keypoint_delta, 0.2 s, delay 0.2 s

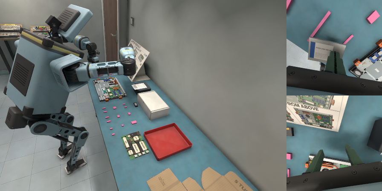R -95 598 1196, 10 99 11, 75 -1 -66, 59. L -425 637 1294, 1 100 -1, 81 -2 -59, 3. Base. Camera 713, 5 58 81, 100 -9 0

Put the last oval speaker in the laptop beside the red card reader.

R500500498500499501500499501 L501499497495500505502500500 B477493395
